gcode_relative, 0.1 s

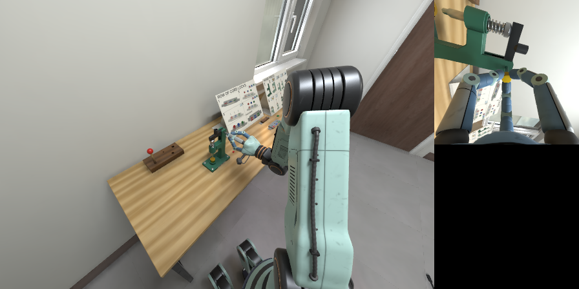R 457 -209 198, 98 20 0, 6 -25 97, 11, tips 0 -14 145, 12 6 146, -12 6 145. Base. Head -35 42. Camera 52 162 640, 60 -43 -67, -58 -82 0

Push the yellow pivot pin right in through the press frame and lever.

G91 G1 X3.8 Y1.1 Z0.0 A0.0 B0.0 C0.0 S0.0
